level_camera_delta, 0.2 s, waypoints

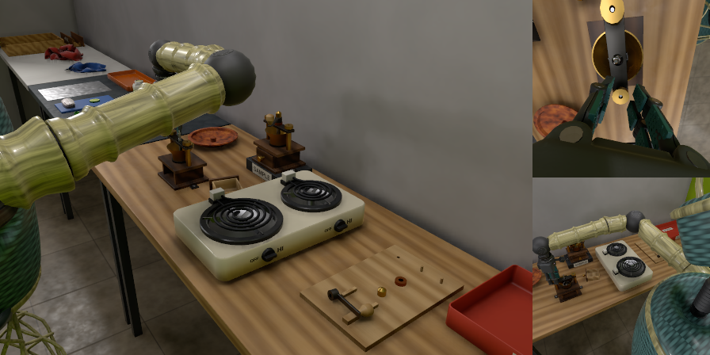R -305 512 1401, 0 100 1, -98 0 -22, 34. Base. Camera 667, 0 44 90, 100 1 0

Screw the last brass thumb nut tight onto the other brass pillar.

R500500500500493500500 B500500500
